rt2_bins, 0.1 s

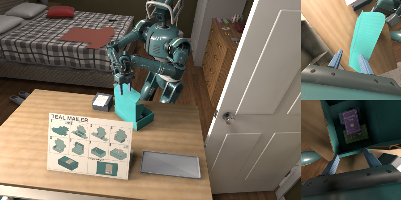R 442 151 86, -5 36 -93, 99 11 -1, 75. L 533 306 274, -1 0 -100, -99 -13 1, 50. Base. Camera 1018 1156 973, -49 -62 -61, -81 58 7

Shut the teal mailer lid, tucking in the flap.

0 128 128 128 128 128 128 78 122 127 121 128 128 128 138 128 128 128
